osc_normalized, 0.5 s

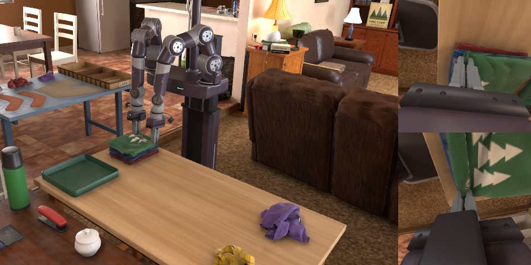R 345 -74 867, 10 1 -99, 99 -1 10, 8. L 357 69 868, 11 0 -99, 99 -1 11, 7. Base. Camera 1685 1279 1711, -75 -52 -40, -59 81 5

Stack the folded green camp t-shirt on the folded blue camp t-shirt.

[-0.028, 0.000, -0.014, 0.001, 0.018, -0.001, 0.85, -0.022, -0.002, -0.014, 0.000, 0.000, 0.000, 0.91, 0.000, 0.000, 0.000]
